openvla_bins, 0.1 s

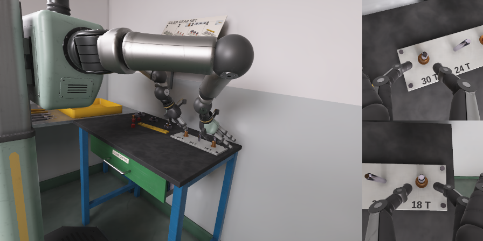R 159 95 927, 30 68 67, 82 18 -55, 38, tips 0 -29 145, 23 100 132, 0 27 146, -23 102 129. L 8 36 1037, 43 74 51, 48 28 -83, 37, tips 0 28 145, 23 -102 129, 0 -27 147, -23 -102 129. Base. Camera 1153, 11 -96 -25

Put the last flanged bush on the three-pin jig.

127 125 123 128 127 128 79 128 128 128 128 128 128 128 128 128 128 128 128 117 122 129 128 127 128 76 128 128 128 128 128 128 128 128 128 128 128 128 128 128 128
